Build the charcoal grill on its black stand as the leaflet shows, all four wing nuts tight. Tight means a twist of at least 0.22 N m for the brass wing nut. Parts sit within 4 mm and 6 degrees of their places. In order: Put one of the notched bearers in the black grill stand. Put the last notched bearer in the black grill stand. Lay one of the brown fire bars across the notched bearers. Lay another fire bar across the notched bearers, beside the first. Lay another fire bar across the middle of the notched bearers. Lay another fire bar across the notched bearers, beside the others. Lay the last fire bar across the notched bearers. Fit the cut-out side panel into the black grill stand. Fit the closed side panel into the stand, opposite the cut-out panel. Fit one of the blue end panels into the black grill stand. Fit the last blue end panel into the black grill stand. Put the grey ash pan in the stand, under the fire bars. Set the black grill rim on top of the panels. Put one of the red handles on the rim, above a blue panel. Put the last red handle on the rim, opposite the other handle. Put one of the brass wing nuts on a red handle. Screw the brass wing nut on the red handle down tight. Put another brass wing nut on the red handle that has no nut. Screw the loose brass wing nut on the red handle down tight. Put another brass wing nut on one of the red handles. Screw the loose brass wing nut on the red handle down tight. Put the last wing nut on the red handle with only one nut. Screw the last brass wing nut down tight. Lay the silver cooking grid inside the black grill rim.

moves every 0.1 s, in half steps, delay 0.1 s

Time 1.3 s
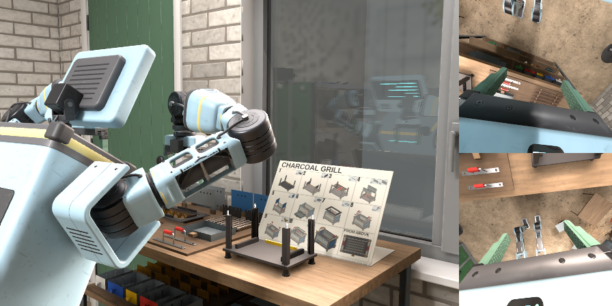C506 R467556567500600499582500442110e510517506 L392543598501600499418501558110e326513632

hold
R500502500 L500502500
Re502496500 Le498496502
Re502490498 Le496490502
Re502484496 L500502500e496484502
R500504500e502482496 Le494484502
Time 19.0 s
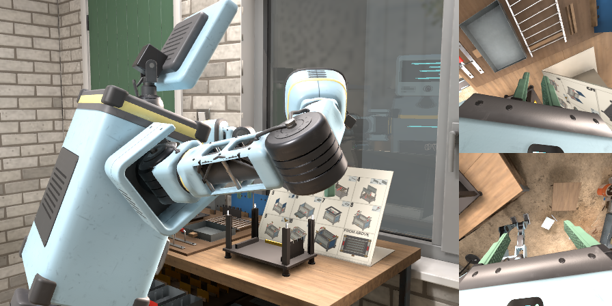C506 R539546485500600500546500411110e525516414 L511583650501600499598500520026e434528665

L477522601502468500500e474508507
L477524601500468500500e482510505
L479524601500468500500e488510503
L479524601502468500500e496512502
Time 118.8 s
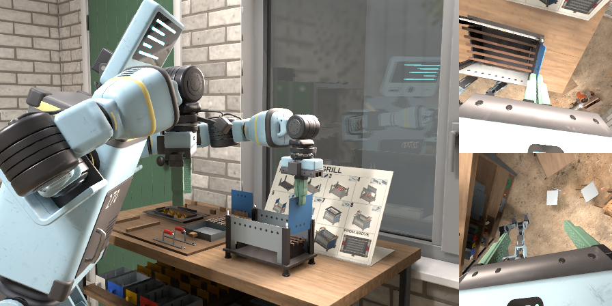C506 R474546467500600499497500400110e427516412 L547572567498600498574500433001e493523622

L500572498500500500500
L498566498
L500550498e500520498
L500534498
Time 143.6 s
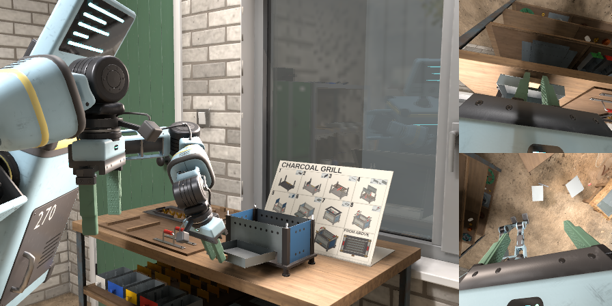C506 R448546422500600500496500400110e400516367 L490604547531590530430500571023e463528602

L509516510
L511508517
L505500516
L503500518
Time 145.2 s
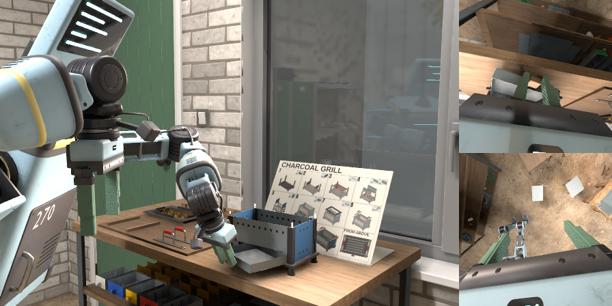C506 R447546422500600500496500400110e400516367 L497609554530589533427499568026e462531606

L499496480
L495496478496498502500
L489496477496498504500
L489494477496498504500
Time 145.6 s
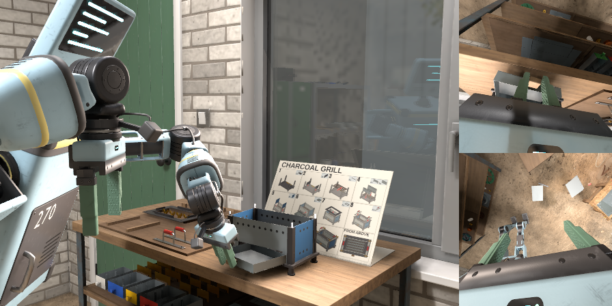C506 R448546422500600499496499400110e400516367 L497608550529590531426500567024e463530603

L491496480496500504500
L495498488
L496498496
hold
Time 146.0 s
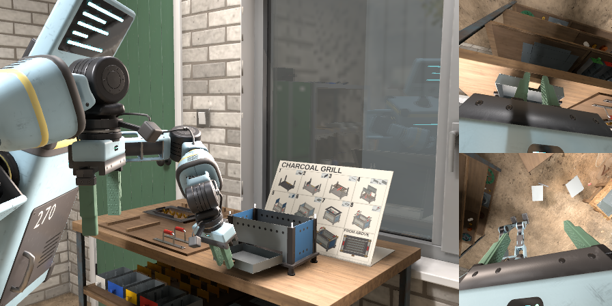C506 R448546422500600500496500400110e400516367 L495607546527592529426500567023e463530601

hold
L496500504500498502500
L492500508
L490500509500498502500
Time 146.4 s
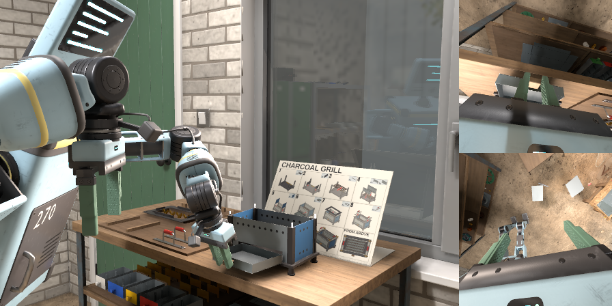C506 R448546422500600500496500400110e400516367 L494607546526592529426500567023e463530602

L496500510500496502500
L511500511498492502500
L525500511500488500500
L537502518500488500500
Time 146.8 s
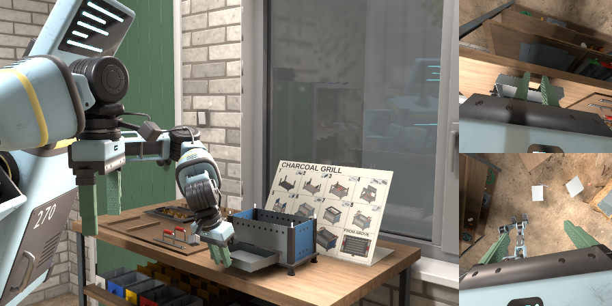C506 R447546422500600500496500400110e400516367 L494607548525592529424500565023e463530604

L539502522502492500500
L525500517500496500500e500494500
L508500506500498500500
L502498500
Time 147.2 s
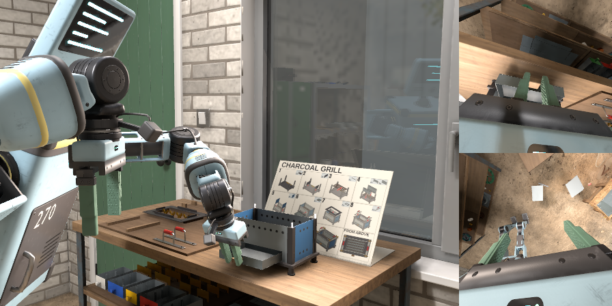C506 R448546422500600499496500400110e400516367 L501607552523592531420500560023e463531604

hold
L504498504
L517500523
L536500544
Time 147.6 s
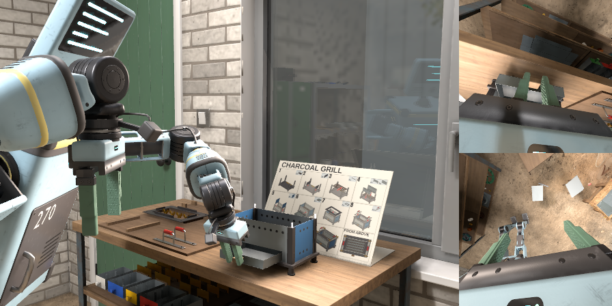C506 R448546422500600500496500400110e400516367 L502607552523592531419500559023e463530604

L549502559
L553502563502500498500
L543502554
L528500537
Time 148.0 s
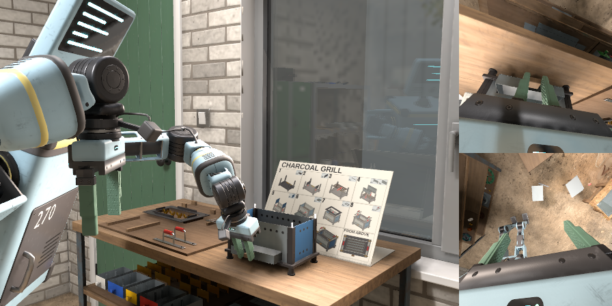C506 R448546422500600500496500400110e400516367 L511608564523592531420500559023e460531609

L513500519502500500500
hold
hold
hold
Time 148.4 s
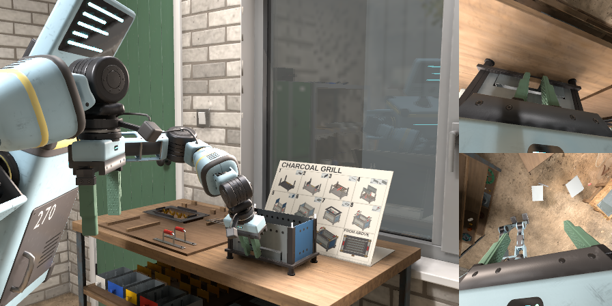C506 R448546422500600500496500400110e400516367 L515608569524592532420500559023e459531611

L500498500
hold
L500498498
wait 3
L502498502
L504498504e500492500
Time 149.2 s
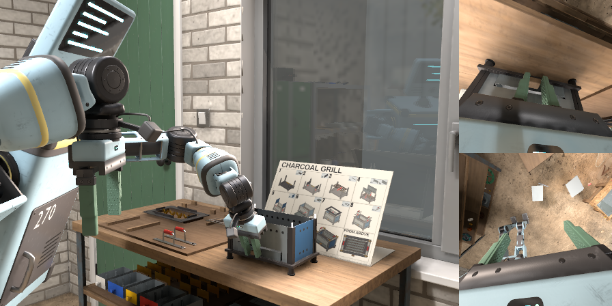C506 R448546422500600500496500400110e400516367 L515608569523592532420500559023e459531611

hold
hold
hold
L500500502500500498540
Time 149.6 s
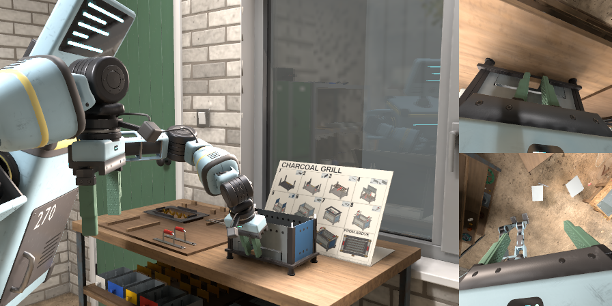C506 R448546422500600500496500400110e400516367 L515608569523592532420500560023e459530611

L500500502500500498540
L500500500502500500540
L500500500502500500540
L500500500500500500534
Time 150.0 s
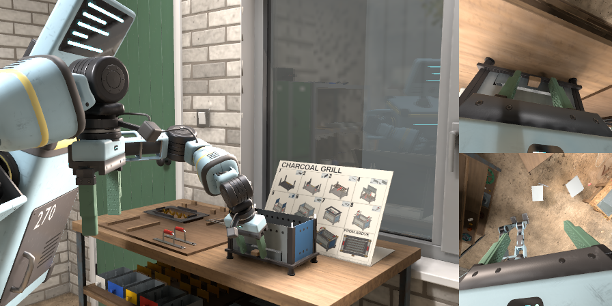C506 R448546422500600499496499400110e400516367 L515608569524592532420500560065e459530611

hold
hold
hold
L496488494
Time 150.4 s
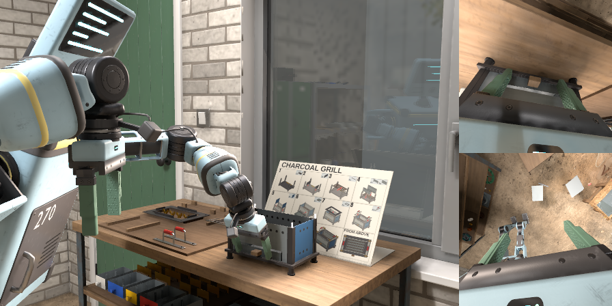C506 R448546422500600499496499400110e400516367 L515608569524592532420500560092e459530611

L491464486
L483436487500502500500
L472416499500506502500e483454523
L465410516498510502500e470452543
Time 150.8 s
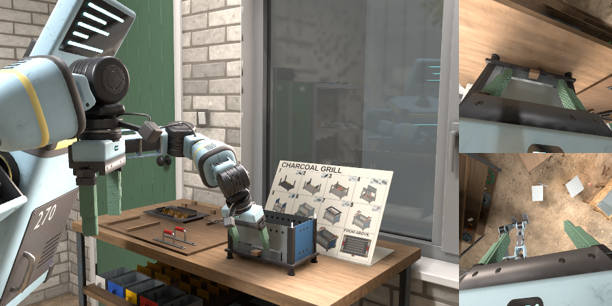C506 R448546422500600500496500400110e400516367 L513598567524592532420500561092e459527612

L460414534496514502500e455454560
L449432552496518506500
L443446563496524506500
L436470573496526506500
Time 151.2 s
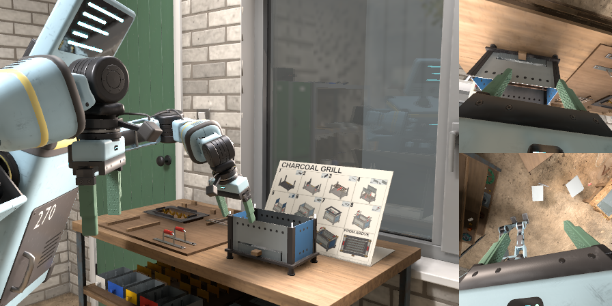C506 R448546422500600500496500400110e400516367 L503581576526593526428500570092e449518624

L432486577496528506500
L430498579496528508500
L432502579496528508500
L434506579496530508500
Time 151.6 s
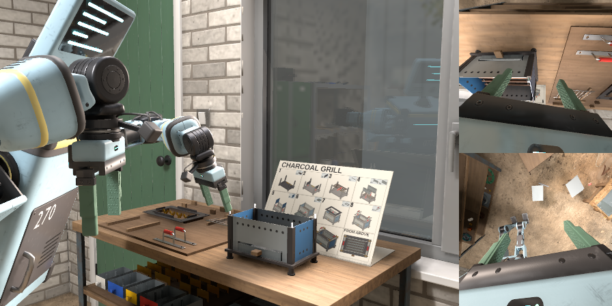C506 R448546422500600500496500400110e400516367 L489577593527595518445500583092e429520642

L436508579496530508500
L438510581498528508500
L440514583498528508500
L442518585498530508500
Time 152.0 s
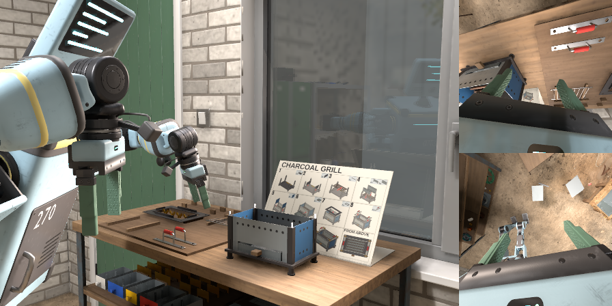C506 R448546422500600500496500400110e400516367 L475579610525596510464500593092e404529654

L446520587498530508500e394546507
L448520590500530508500e408544499
L452520590500530508500
L455518592500530506500
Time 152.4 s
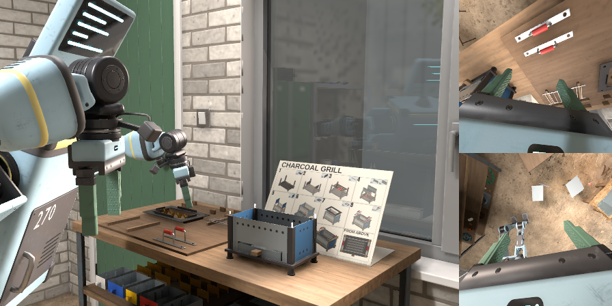C506 R448546422500600500496500400110e400516367 L463583630521598503486500599092e382539656

L455520594500530508500
L459518596502530508500e458520490
L463518598502528508500
L467518598502528506500
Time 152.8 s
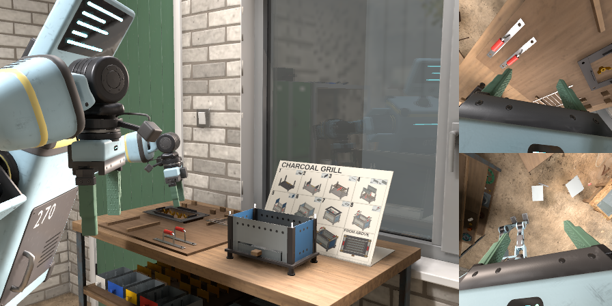C506 R447546422500600500496500400110e400516367 L453587650516599498508501600092e369544654

L467522600504530508500e488504497
L471518601504530506500
L473518603504530506500
L477516605504530506500
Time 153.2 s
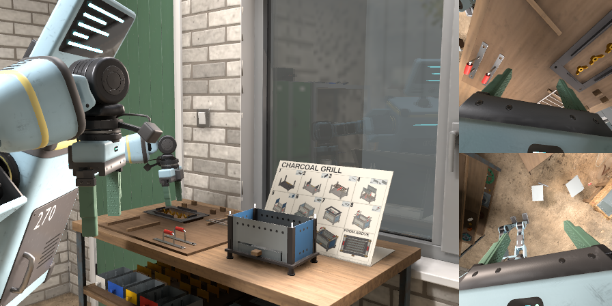C506 R448546422500600500496500400110e400517367 L446591672511599496530501596092e366545653

L479516605504528506500e532488508
L481516605506528506500e538488508
L483516605506530506500e550484508
L483516603506528506500e560482509
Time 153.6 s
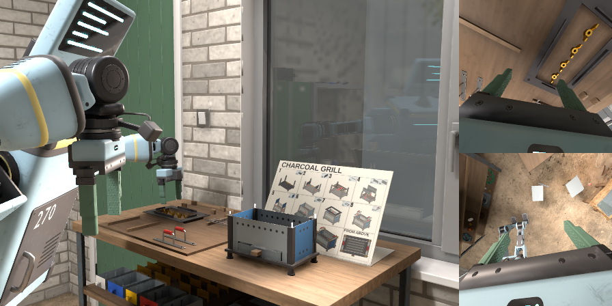C506 R448546422500600500496500400110e400516367 L441595695505600496549501587092e372542655

L485514599506526506500
L488514589508524506500
L492510572506520504500
L496506550506512502500
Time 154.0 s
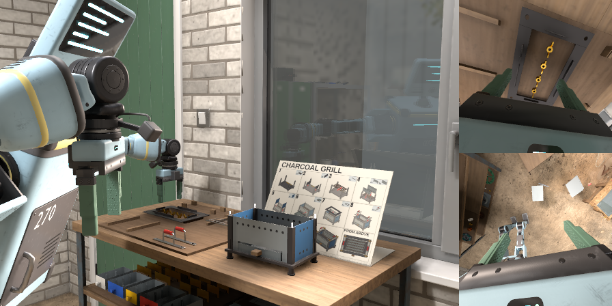C506 R448546422500600500496500400110e400516367 L438598714500600498565501576092e386537656

L499500524504506500500
L500500506
L502500502
hold
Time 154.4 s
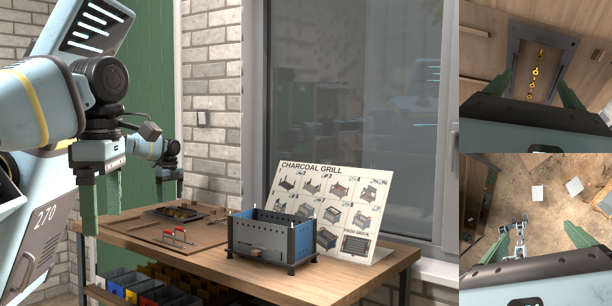C506 R448546422500600500496500400110e400516367 L437599719500600499568500573092e394535656

L502500500
hold
hold
L510510491
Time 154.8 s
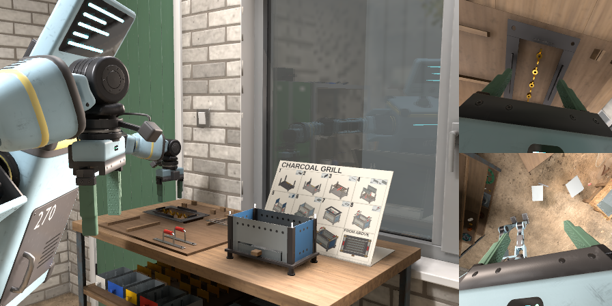C506 R448546422500600500496500400110e400516367 L437599719500600500568500573092e394535656

L523524481
L529536475
L529544475
L519544483
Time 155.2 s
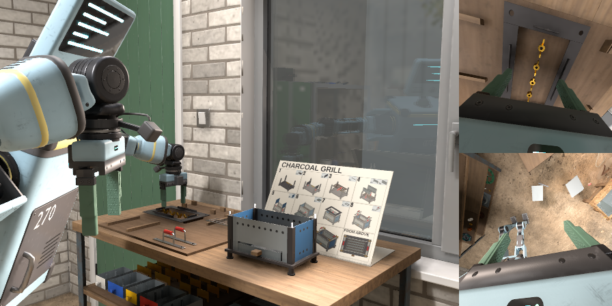C506 R448546422500600499496500400110e400516367 L442605715500600500568500573092e395535656

L506536492
L500522500
hold
hold
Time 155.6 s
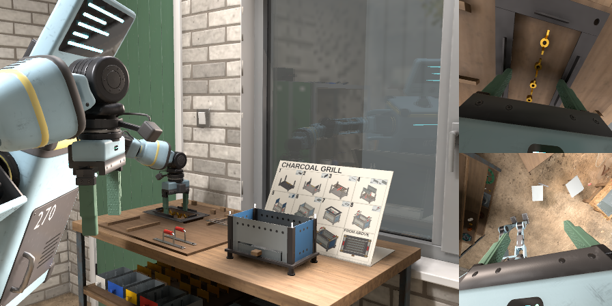C506 R448546422500600499496499400110e400516367 L444611714500600500568500573092e397536655

L500500500500500500518
hold
hold
hold
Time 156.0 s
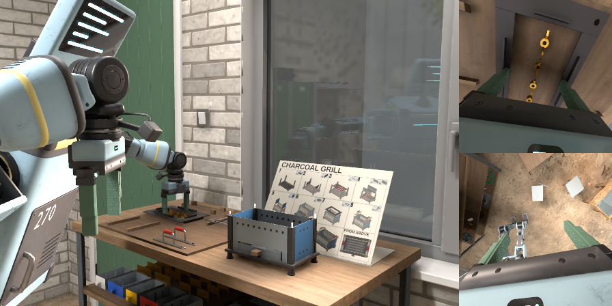C506 R448546422500600500496500400110e400516367 L444611714500600500568500573102e397536655

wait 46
L500498498
L504478494
L509452488
L524444461
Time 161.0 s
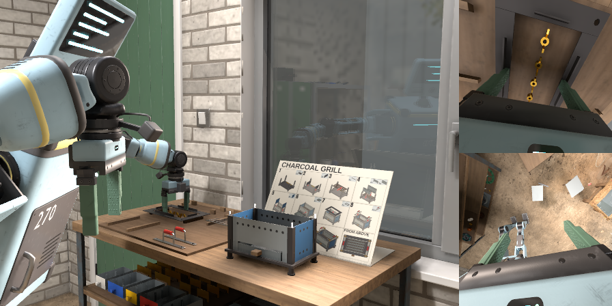C506 R448546422500600499496499400110e400517367 L444609713500600500568500573102e396536655

L540450430500498500500
L550456412
L555460409500498500500
L555462407
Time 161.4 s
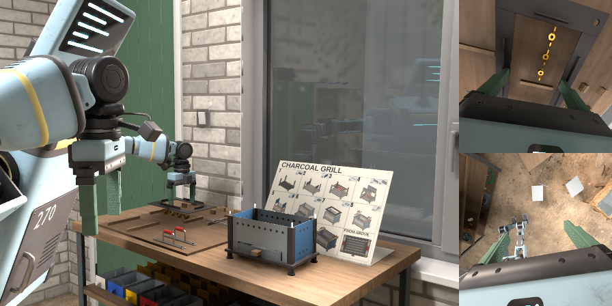C506 R448546422500600499496499400110e400516367 L453599698499600500567500574102e389536656

L555464407
L555464409498500498500
L555464407498498498500
L555462407
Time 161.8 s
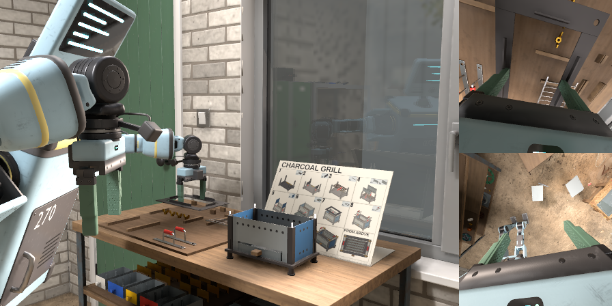C506 R448546422500600499496499400110e400516367 L464591679500600500566500575102e390535656

L553462408500500500500
L553462408500500500500
L553464408
L553466408500498500500
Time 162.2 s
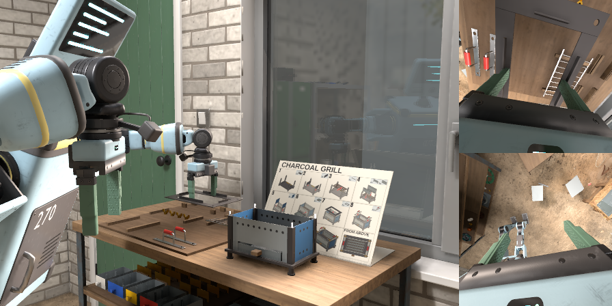C506 R448546422500600499496499400110e400516367 L476584659500600501565499576102e397533655

L553466408e561474487
L555470407e565470483
L557474407498500500500e565470477
L553486406500498500500
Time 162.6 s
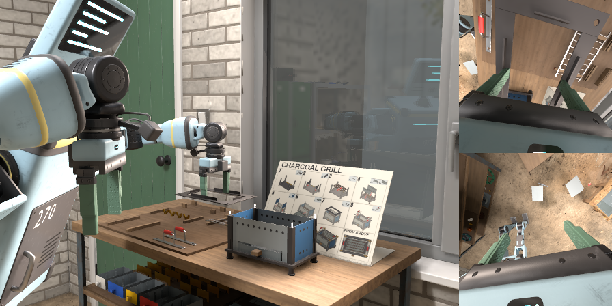C506 R448546422500600499496499400110e400516367 L488578639500600501564500577102e410527652

L555488407
L555494407500500500500
L557494407500498500500
L555496405e570478451
